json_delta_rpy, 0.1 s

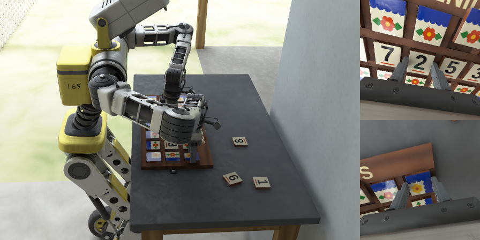R 339 -194 854, 0 -10 -100, 1 -100 10, 50. L 266 20 853, -8 0 -100, 0 -100 0, 50. Base. Camera 165 -1304 1740, 9 83 -55, 100 -9 4

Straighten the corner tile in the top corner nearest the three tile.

{"right": {"position": {"x": 0.0, "y": 0.0, "z": 7.0}, "grip": 0.37}, "left": {"position": {"x": 0.0, "y": 0.0, "z": 6.0}, "grip": 0.37}}
